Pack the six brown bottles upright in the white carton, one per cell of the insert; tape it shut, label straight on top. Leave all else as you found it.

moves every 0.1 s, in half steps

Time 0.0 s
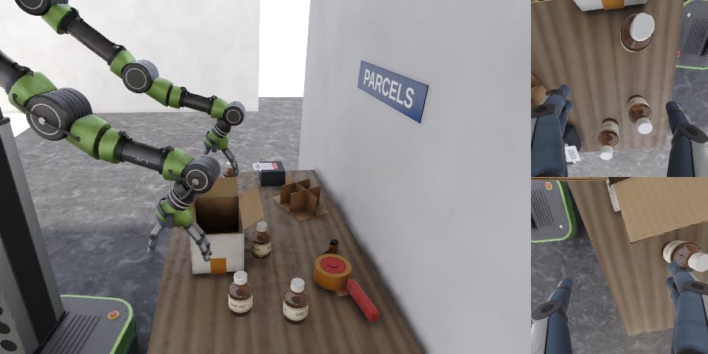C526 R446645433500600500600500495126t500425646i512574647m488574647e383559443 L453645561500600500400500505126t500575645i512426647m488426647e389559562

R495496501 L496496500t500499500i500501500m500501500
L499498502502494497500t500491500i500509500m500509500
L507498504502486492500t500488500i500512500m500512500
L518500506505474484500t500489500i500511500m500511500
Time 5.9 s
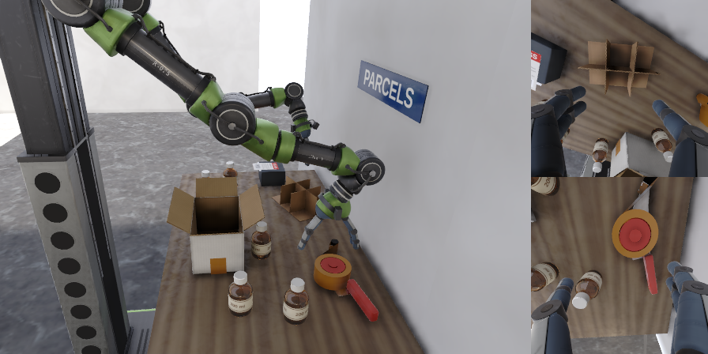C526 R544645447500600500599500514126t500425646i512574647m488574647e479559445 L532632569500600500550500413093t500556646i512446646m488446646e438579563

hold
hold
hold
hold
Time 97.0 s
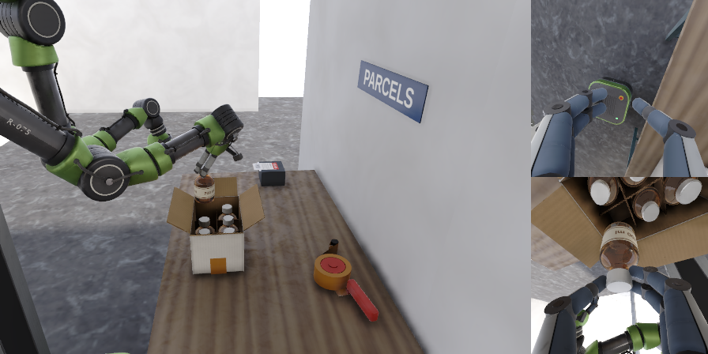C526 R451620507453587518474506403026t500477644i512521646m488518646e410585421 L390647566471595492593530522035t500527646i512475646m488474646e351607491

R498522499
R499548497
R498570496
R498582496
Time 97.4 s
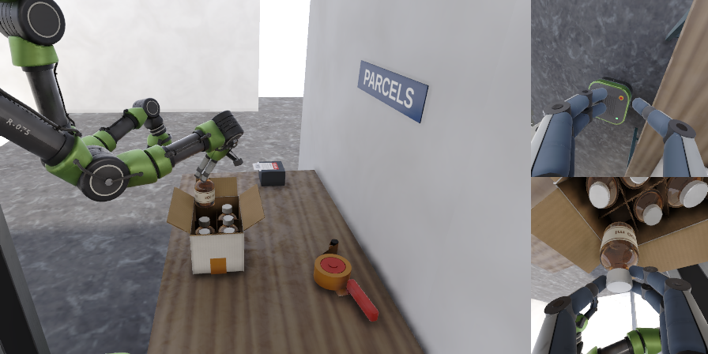C526 R451624507453587518475506403026t500477644i512521646m488518646e410585421 L390647566471595492593530522035t500527646i512475646m488474646e351607491

R498582496
R499580497
R499584497
R499592497
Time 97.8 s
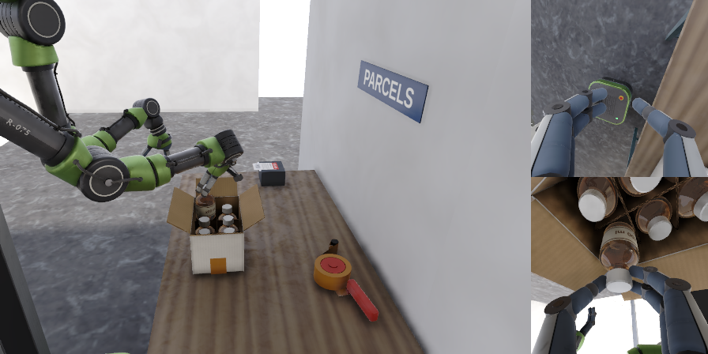C526 R451639507453586518475506403026t500477644i512521646m488518646e410585421 L390647566471595492593530522035t500527646i512475646m488474646e351607491

R498594496
R498588496
R499570497
R499554497
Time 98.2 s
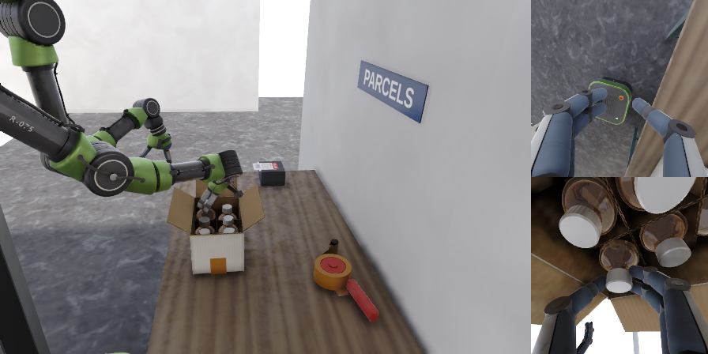C526 R451653507453586518475506403026t500477644i512521646m488518646e412582423 L390647566471595492593530522035t500527646i512475646m488474646e351607491

R498534496
hold
hold
hold
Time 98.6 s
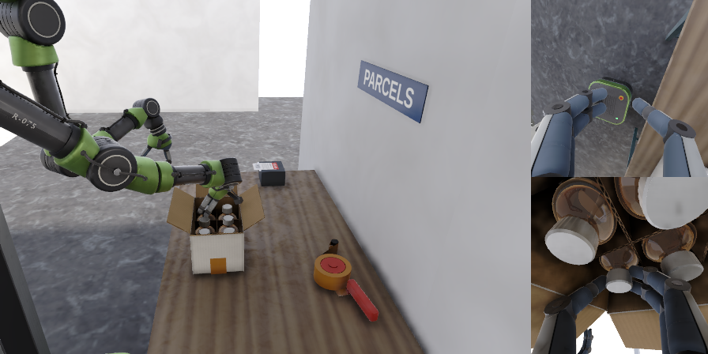C526 R451658507453586518474506404026t500477644i512521646m488518646e413581424 L390647566471595492593530522035t500527646i512475646m488474646e351607491

hold
Rt500514496i500487496m500488496 Lt500504500i500495500m500496500
Rt500505499i500496499m500496499 Lt500513500i500487500m500487500
Rt500499500i500501500m500501500 Lt500520500i500479500m500480500
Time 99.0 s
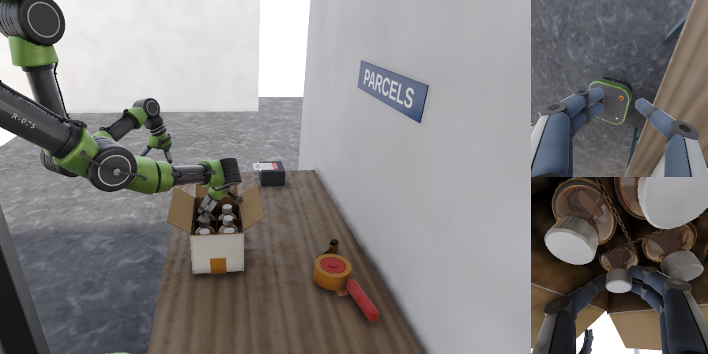C526 R451658507453587518474506403027t500476645i512521646m488518646e413581424 L390647566471595492593530522050t500534646i512467646m488467647e351607491

Rt500498500i500502500m500502500 Lt500525500i500475500m500475500
Rt500498500i500503500m500502500 Lt500521500i500478500m500478500
Ri500502500
Li500494500
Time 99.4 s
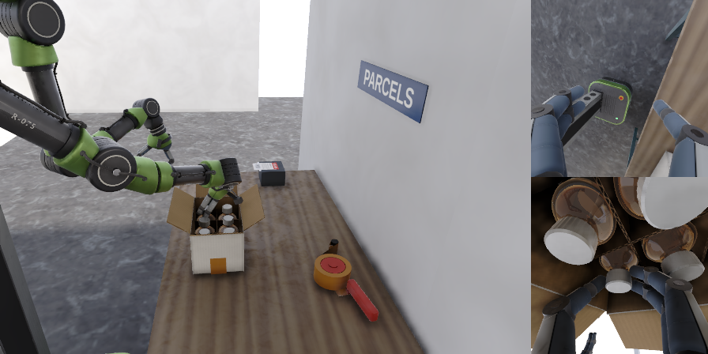C526 R451658507453587518474506404030t500474645i512522646m488521646e413581424 L390647566471595492593530522098t500558646i512443647m488443647e351607491

Ri500503500
R499496497 L500496496
R499476497 L512480484499508497500
R499450497t500498499i500504500 L526460469499516497500
R498412499 L544432449497526493500
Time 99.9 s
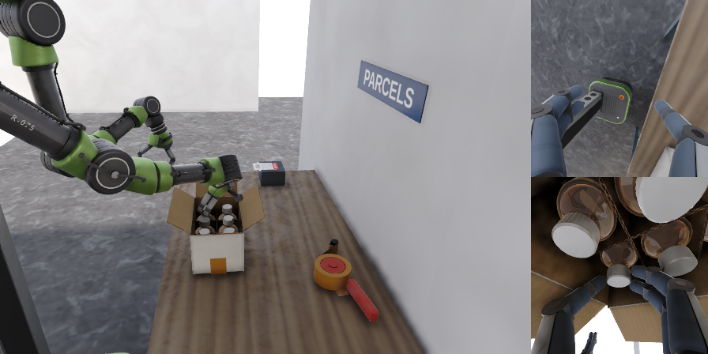C526 R451654507453587518474506403033t500473644i512525646m488521646e413582423 L392644564471596494594529518100t500559646i512442647m488442647e351607491

R497382493i500501500 L560412431497536493500
R498366480501500498500t500502501m500504500 L572398417494542490500
R499370458502502497500t500501501 L582396409494548490500
R503402420504504493500m500504500 L590410400493552489500
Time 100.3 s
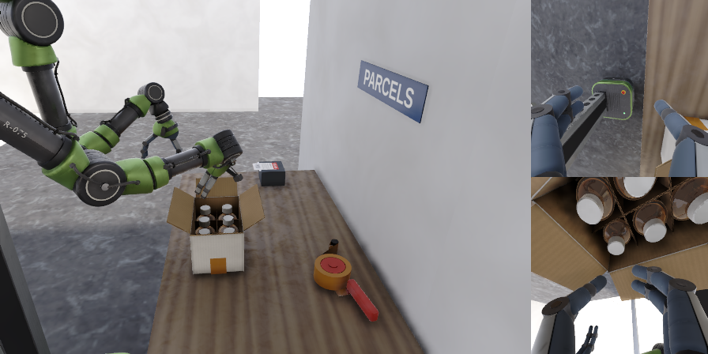C526 R452634504455587519474507404034t500473645i512525646m488524646e409587419 L404629552475597498597525496100t500559646i512442647m488442647e352607491

R504438384506508490500i500500501 L598428393493558489500
R506468357507508488500 L603454385491562488500
R507482344508508486500 L609474379492564486500
R507488339509508485500 L610488377492566486500
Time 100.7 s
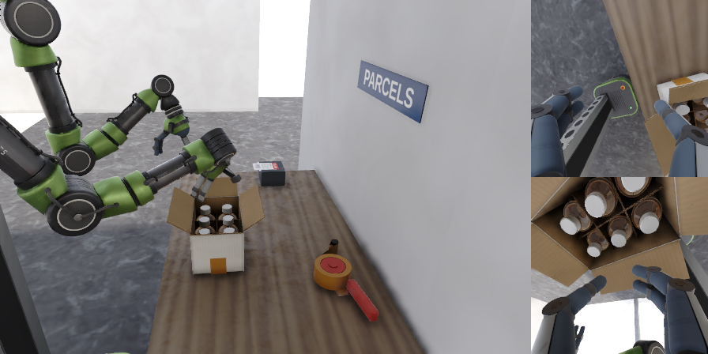C526 R453629486461589524471512405035t500473645i512526647m488525646e401596406 L418622537480598501593519468100t500559646i512442647m488442647e356607494

R507492339507508484500 L613496376492566486500
R507496339507510484500 L613498376490566485500
R507498339506510485500 L613500376490566485500
R507500339506510485500 L613500376490566485500
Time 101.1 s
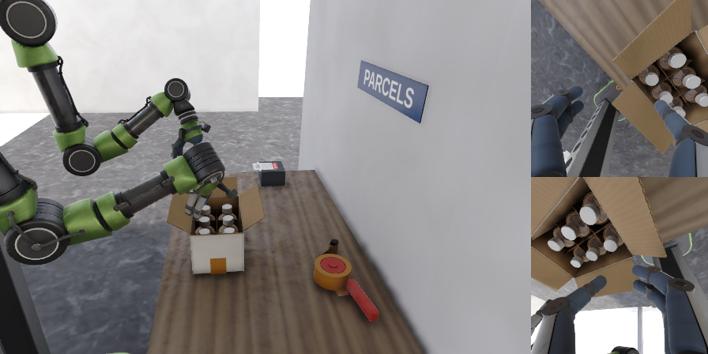C526 R455628459471591530467520408035t500473645i512526647m488526646e391603392 L439622517489599503574511434100t500559646i512442647m488442647e362606495

R509500340507508484500 L613500376490566485500
R508502342507508484500 L611498380492564486500
R508504342507508484500 L604498387492562486500
R508508342507508484500 L588498406493552489500
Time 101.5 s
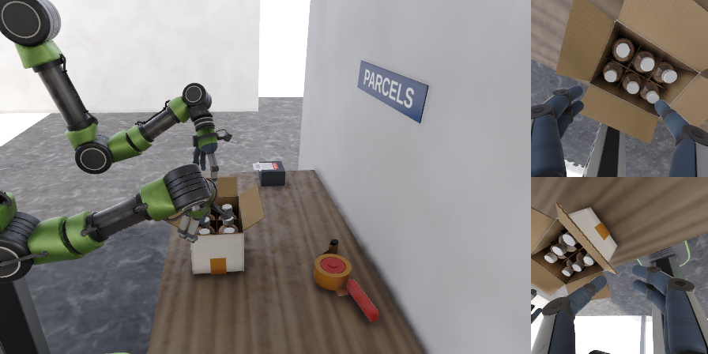C526 R458628434481591536464528411035t500473645i512526647m488526646e381606383 L456622499497600502548504412100t500559646i512442647m488442647e373604495

R507514344506510485500 L567500426493540491500
R508520349506510485500 L542500453494524494500
R507522360506508485500 L520500475498512496500
R505520382505506487500
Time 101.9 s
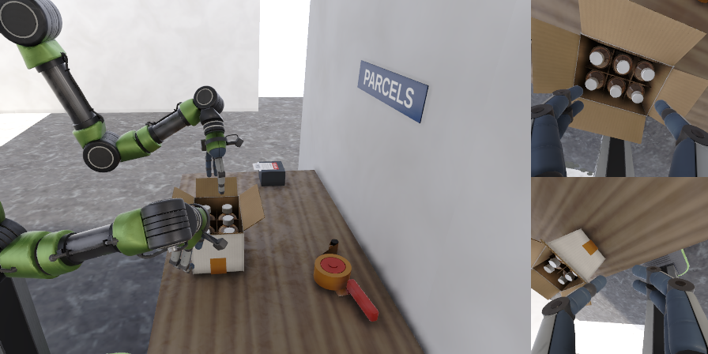C526 R460631411490591541462534414035t500473645i512526647m488526646e375606379 L463622491500600500535500406100t500559646i512442647m488442647e380602494

R503516409503504490500
R502510443
hold
hold
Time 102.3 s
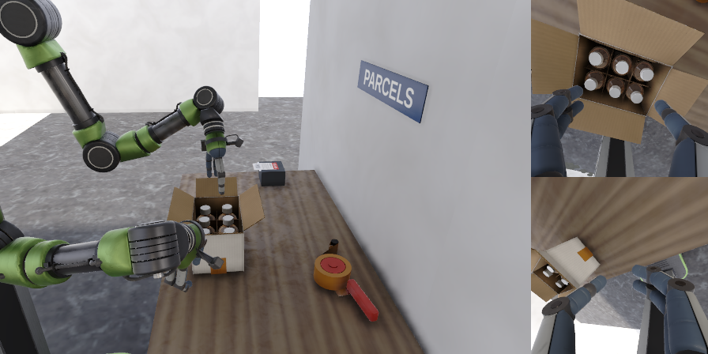C526 R460633402494591542462537415035t500473645i512526647m488526646e374607378 L463622491500600500535500406100t500559646i512442647m488442647e380602494

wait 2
L497498501
hold
R499498502 L497498501
R498500503 L496498502
hold
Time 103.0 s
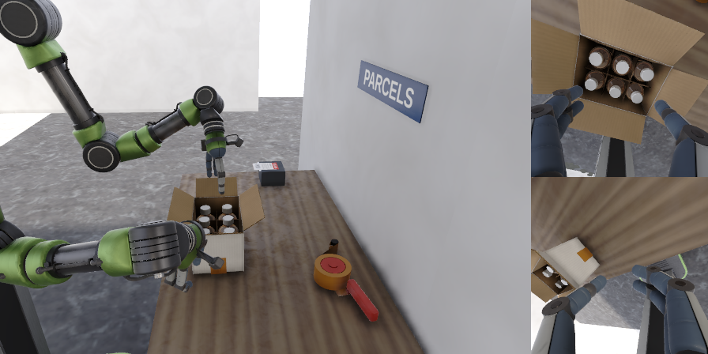C526 R461633402494591542462536415035t500473645i512526647m488526646e374607378 L463622491500600500535500406100t500559646i512442647m488442647e380602494

hold
L497498501
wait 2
B501504500
B504515500
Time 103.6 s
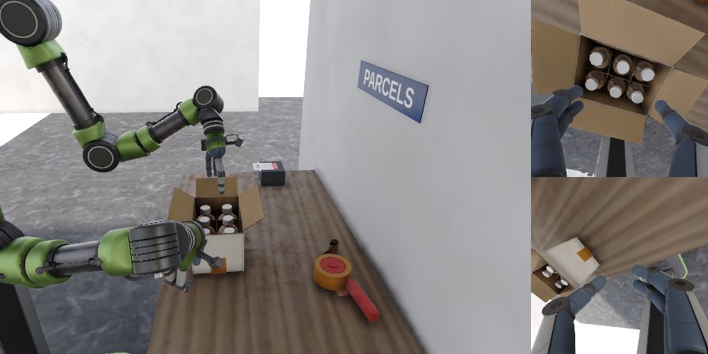C526 R461633402494591542462537415035t500473645i512526647m488526646e374607379 L463622492500600500535500406100t500559646i512442647m488442647e380602494

R499498502 B508530499
B512544498
B515553498
L500502512 B515555499
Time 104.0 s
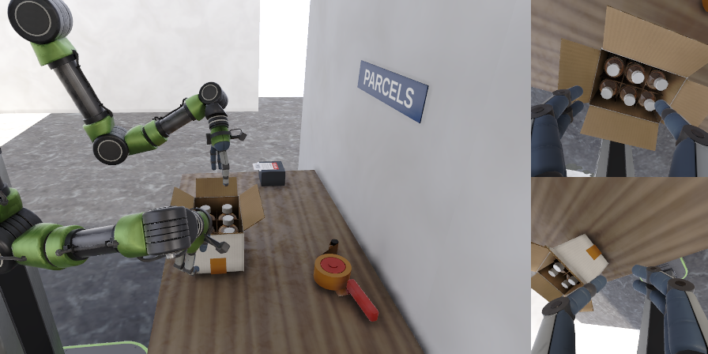C526 R462633418494591542462537415035t500473645i512526647m488526646e376607395 L465622508500600501535501406100t500559646i512442647m488442647e382602511

B514551499
B511540499
B507526499
hold
